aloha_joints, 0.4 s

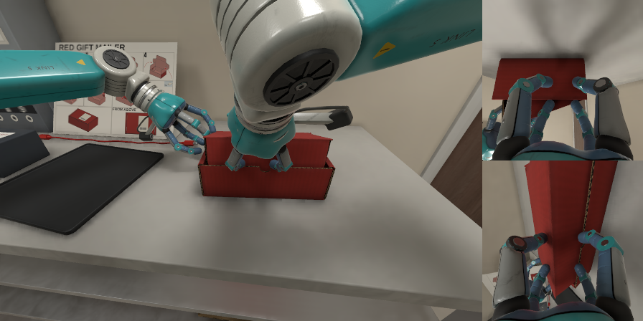R joints 84 20 -88 110 -145 90 153, 449 9 908, 70 4 -71, -55 67 -50, 63, tips 0 -38 123, 39 0 124, 0 38 123, -39 0 123. L joints 52 40 -47 71 -73 63 69, 548 133 871, 4 -76 -65, 68 50 -54, 44, tips 0 29 123, 29 0 123, 0 -29 124, -29 0 123. Torso joints 439. Base. Head 6 32. Camera 165 9 1054, 85 8 -52, 10 -100 0
[0.912, 0.703, -0.826, 1.241, -1.280, 1.102, 1.201, 0.35, 0.000, 0.029, 0.123, 0.029, 0.000, 0.123, 0.000, -0.029, 0.124, -0.029, 0.000, 0.123, 1.462, 0.352, -1.542, 1.918, -2.524, 1.579, 2.674, 0.50, 0.000, -0.038, 0.123, 0.039, 0.000, 0.124, 0.000, 0.038, 0.123, -0.039, 0.000, 0.123, 0.439, 0.000, 0.000, 0.000, 0.098, 0.551]

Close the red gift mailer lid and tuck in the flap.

[0.891, 0.857, -0.794, 1.414, -1.257, 1.130, 1.293, 0.32, 0.000, 0.029, 0.123, 0.029, 0.000, 0.123, 0.000, -0.027, 0.123, -0.029, 0.000, 0.123, 1.429, 0.366, -1.444, 1.807, -2.257, 1.490, 2.503, 0.49, 0.000, -0.038, 0.124, 0.038, 0.000, 0.124, 0.000, 0.039, 0.123, -0.036, 0.000, 0.124, 0.439, 0.000, 0.000, 0.000, 0.099, 0.551]
